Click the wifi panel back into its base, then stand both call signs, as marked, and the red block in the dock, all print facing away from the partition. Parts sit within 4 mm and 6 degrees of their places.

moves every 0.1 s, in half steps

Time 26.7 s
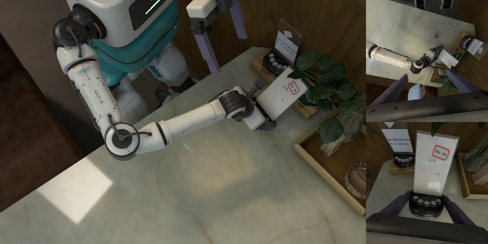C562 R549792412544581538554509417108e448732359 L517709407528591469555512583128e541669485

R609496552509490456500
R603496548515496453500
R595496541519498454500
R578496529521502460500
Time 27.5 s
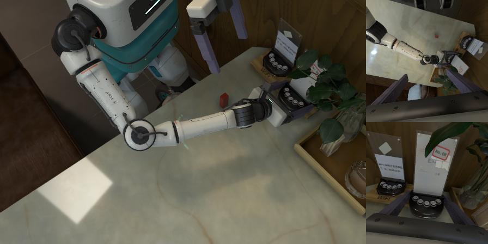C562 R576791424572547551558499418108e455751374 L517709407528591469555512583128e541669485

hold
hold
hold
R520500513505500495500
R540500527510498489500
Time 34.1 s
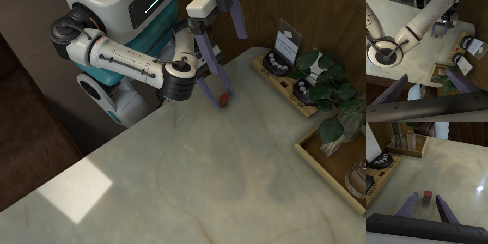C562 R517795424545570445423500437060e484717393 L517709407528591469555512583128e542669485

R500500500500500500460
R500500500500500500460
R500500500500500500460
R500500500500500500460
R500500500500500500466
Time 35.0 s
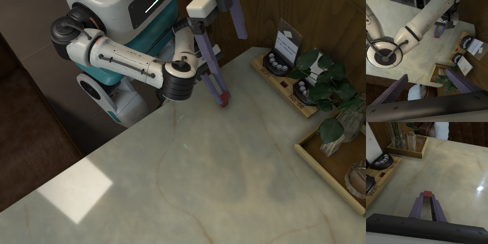C562 R517794424545570445423500437023e484716393 L517709407528591469555512583128e542669485

R499468498
R500464500
R500476500
R500492500
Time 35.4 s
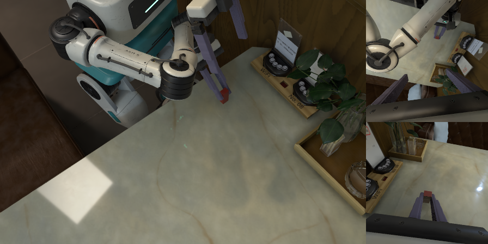C562 R517788424545570445423500437023e483712392 L517709407528591469555512583128e542669485

hold
hold
R516498500504488507500
R535496499506476517500
R548494500509466520500
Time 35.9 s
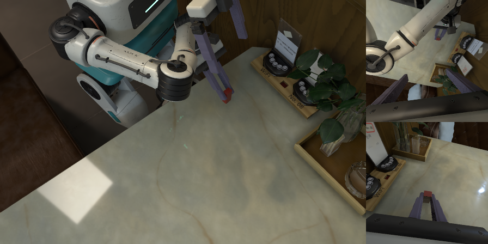C562 R520788424545574450428497430023e482709389 L517709407528591469555512583128e542669485

R552496501512458522500
R554494501513452519500e464460447
R552492501512450515500
R548492502511448512500
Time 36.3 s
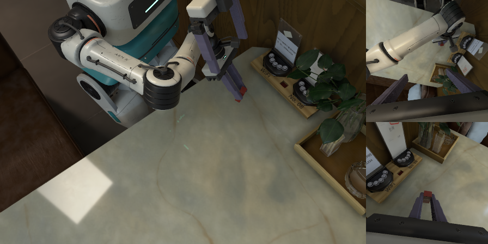C562 R532786424547584473456495410023e475702378 L517709407528591468555512583128e542669485

R546494501512448507500
R543494499511448503500
R537496501510448499500
R531498500509448496500e465498468
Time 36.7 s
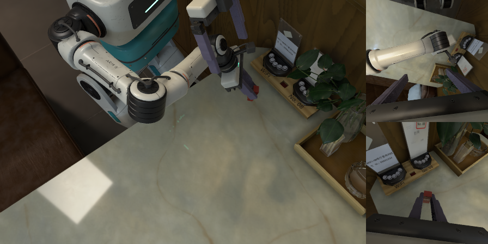C562 R541785424549587498494502400023e466700369 L517709407528591468555512583128e542669485

R525500500508448490500
R518500499506448484500
R513504501508450482500
R512506505507452478500
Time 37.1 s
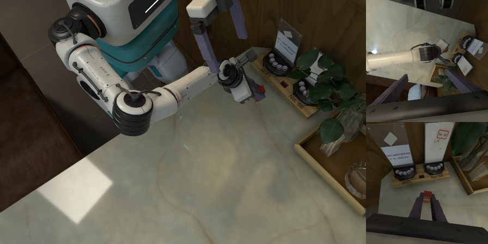C562 R545786424554581523532505406023e458702362 L517709407528591468555512583128e542669485

R517504508504456476500e479510485
R526504520503464479500e505508503
R534504526502474483500e520508513
R524504521501486489500e518508512
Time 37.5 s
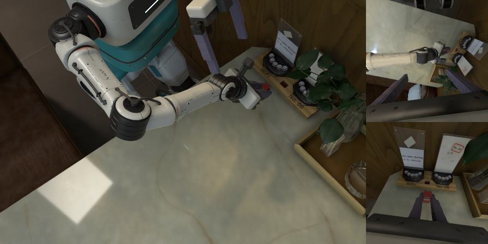C562 R551787428557572540557501418023e458705362 L517709407528591469555512583128e542669485

hold
hold
hold
R522500515
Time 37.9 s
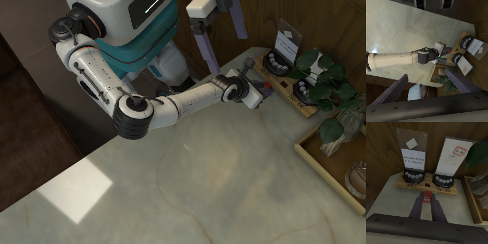C562 R552787429558570542559500419023e459705362 L517709407528591469555512583128e542669485

R543502532
R554504542498500501500
R555502537
R550502533
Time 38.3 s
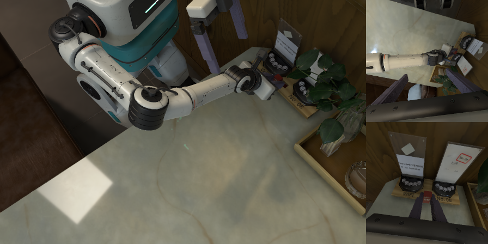C562 R563787437557571541559500419023e468708370 L517709407528591469555512583128e542669485

R541506529
R528514520
R515522509
R507522502
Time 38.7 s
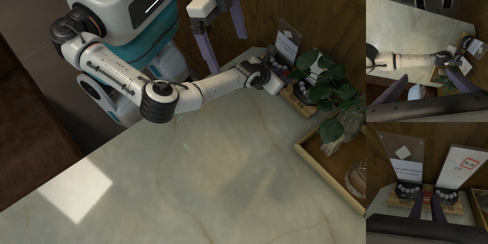C562 R569790441557571541559500419023e473712375 L517709407528591469555512583128e542669485

R502518499
R500514500
R500512500
R500506500
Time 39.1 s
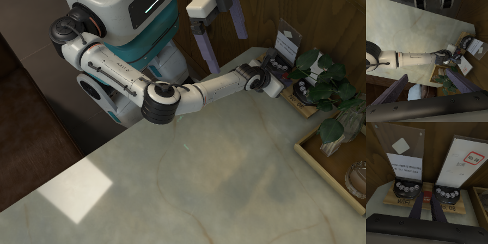C562 R569794441557571541559499419023e473714376 L517709407528591469555512583128e542669485

hold
R500502500
hold
R500502500501500502517
hold
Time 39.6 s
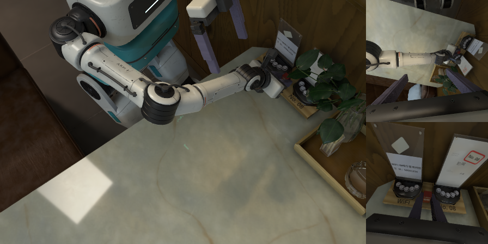C562 R569794441557571541559500419023e473715376 L517709407528591469555512583128e542669485

hold
hold
hold
hold
R498498499
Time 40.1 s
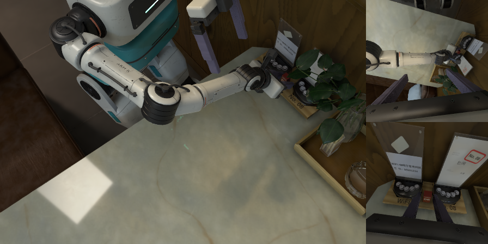C562 R569794441557571541559500419040e473715376 L517709407528591469555512583128e542669485

R485490489
R469480477e478464473
R454472465e467456459
R442468459500500500540e450462449
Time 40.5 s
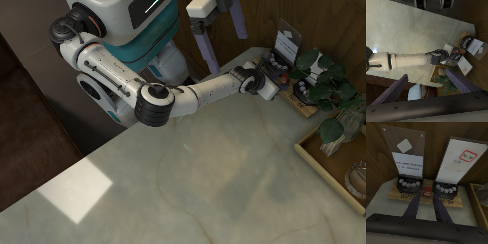C562 R563790437557571541559500419040e469709371 L517709407528591468555512583128e542669485

R432462452500500500540e438464446
R424458447500500500540e425460443
R427460451500500500540
R440464460500498500540
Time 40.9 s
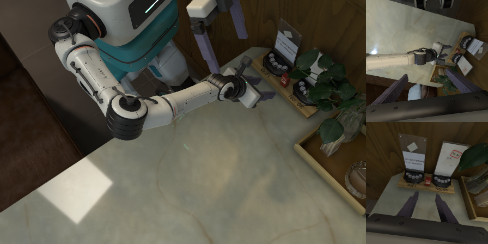C562 R548781426558570541558499418067e454701359 L517709407528591468555512583128e542669485

R465484478501498502540
R490496492501500502540
R498500501499500502540
R501500502498500501540
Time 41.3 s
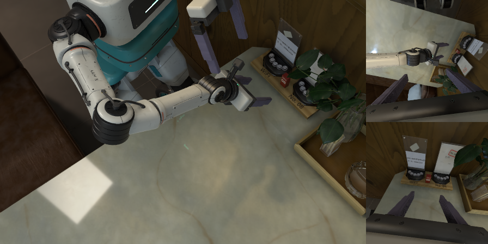C562 R543779423557571541558500419094e449699356 L517709407528591469555512583128e542669485

R501500502500500500534
hold
hold
hold
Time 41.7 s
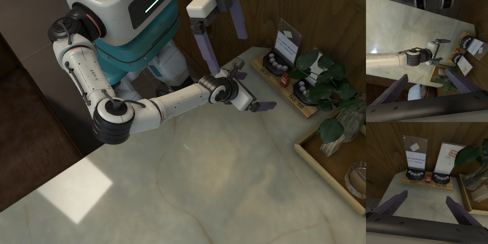C562 R543779423557571541558500419128e449699357 L517709407528591469555512583128e542669485

hold
hold
hold
hold
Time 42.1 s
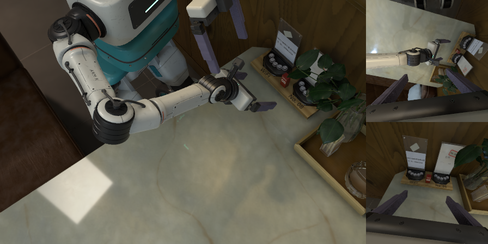C562 R543779423557571541558500419128e449699357 L517709407528591469555512583128e542669485

hold
hold
hold
hold
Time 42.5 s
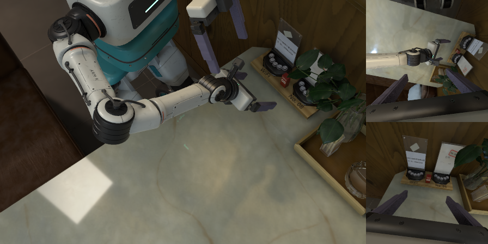C562 R543779423557571541558500419128e449699357 L517709407528591469555512583128e542669485

done
